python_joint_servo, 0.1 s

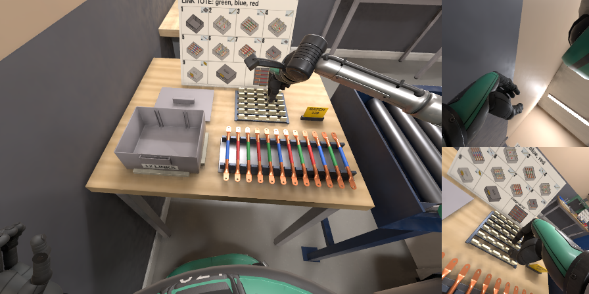R joints 63 59 -63 110 37 -74 64, 555 -250 107, 8 -2 -100, 97 -23 8, 5, tips 15 33 124, 16 61 125, 6 44 75, -10 40 66, -21 39 59. L joints -56 17 -3 124 24 82 65, 205 245 193, 65 -45 61, -16 -87 -46, 21, tips 15 -29 124, 21 -64 126, 4 -65 125, -12 -65 122, -28 -67 110. Torso joints 280. Base. Head -10 49. Camera 114 -13 482, 58 -11 -81, -17 -99 1
right.servo_j([1.094, 1.024, -1.094, 1.923, 0.652, -1.297, 1.121])
right.gripper.move(0.005)
right.move_thumb(0.015, 0.033, 0.124)
right.move_index(0.016, 0.061, 0.125)
right.move_middle(0.006, 0.044, 0.075)
right.move_ring(-0.010, 0.040, 0.066)
right.move_little(-0.021, 0.039, 0.059)
left.servo_j([-0.982, 0.295, -0.051, 2.168, 0.420, 1.438, 1.133])
left.gripper.move(0.021)
left.move_thumb(0.015, -0.029, 0.124)
left.move_index(0.021, -0.064, 0.126)
left.move_middle(0.004, -0.065, 0.125)
left.move_ring(-0.012, -0.065, 0.122)
left.move_little(-0.028, -0.067, 0.110)
torso.move(0.280)
base.move(0.000, 0.000, 0.000)
head.move(-0.168, 0.850)

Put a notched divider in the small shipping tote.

right.servo_j([1.056, 1.016, -1.109, 1.920, 0.612, -1.265, 1.148])
right.move_ring(-0.010, 0.040, 0.067)
right.move_little(-0.022, 0.039, 0.059)
